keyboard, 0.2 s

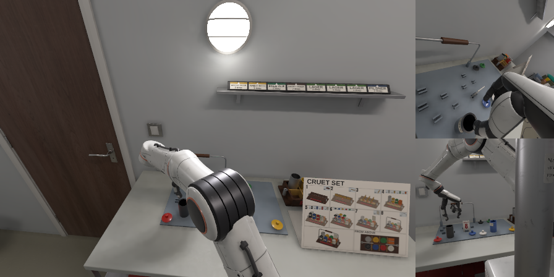R -89 634 606, -2 100 -2, 95 2 32, 37, tips 21 26 177, 21 107 178, 9 62 105, -14 57 94, -30 55 84. Base. Camera 785, 0 49 87, 100 0 0

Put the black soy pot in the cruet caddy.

> a19 s3 e1
